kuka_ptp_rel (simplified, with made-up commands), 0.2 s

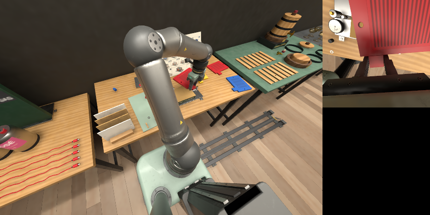R joints -21 36 -78 115 41 63 85, 374 -272 170, 0 0 -100, 32 -95 0, 33. Torso joints 497. Base. Camera -3 121 676, 51 -23 -83, -41 -91 0

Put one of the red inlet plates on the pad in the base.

PTP_REL {A1 -9.65, A2 0.98, A3 -5.78, A4 5.16, A5 1.85, A6 -0.32, A7 12.21}
GRIP(21.9)
